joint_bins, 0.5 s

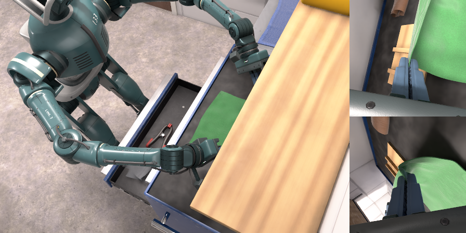R joints 91 28 -88 51 124 -47 58, 721 -121 465, 50 66 -56, -50 -31 -81, 2. L joints 90 27 -81 59 96 -44 -77, 730 110 487, 62 -52 -58, -68 0 -73, 2. Torso joints 359. Base. Camera 886 -516 1417, -34 38 -86, 86 49 -12

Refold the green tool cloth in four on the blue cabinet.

135 137 125 147 121 126 133 0 133 137 126 147 123 124 144 1 128 128 128 128
